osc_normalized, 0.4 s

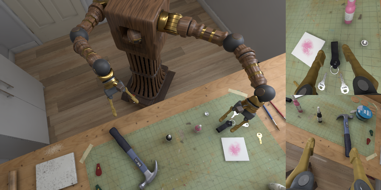R 584 201 163, 40 60 -69, 83 -56 0, 100. L 440 669 46, 60 -30 -75, -44 -90 0, 51. Camera 754 441 861, -33 -25 -91, -41 91 -10

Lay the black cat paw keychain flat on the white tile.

[0.000, 0.000, 0.000, 0.000, 0.000, 0.000, -1.00, 0.014, -0.006, -0.079, 0.000, 0.000, 0.000, -0.01]
